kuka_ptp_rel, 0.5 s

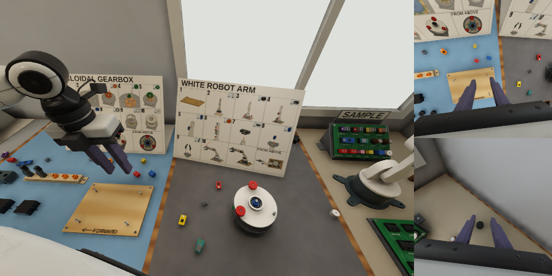R joints 94 53 -117 42 -93 46 39, 640 -672 75, 43 -40 -81, -67 -74 0, 44. L joints 92 88 -80 132 99 -94 -119, 314 335 134, 4 -8 -100, 27 -96 8, 41. Torso joints 317. Base. Head 18 44. Camera 148 25 491, 69 22 -69, 31 -95 0

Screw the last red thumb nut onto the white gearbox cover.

R: PTP_REL {A1 -0.59, A2 0.07, A3 1.02, A4 -0.07, A5 -0.66, A6 0.12, A7 0.03}
L: PTP_REL {A1 0.04, A2 20.57, A3 -4.25, A4 -10.43, A5 -2.53, A6 0.10, A7 11.79}
SET_torso({t1 1.5})
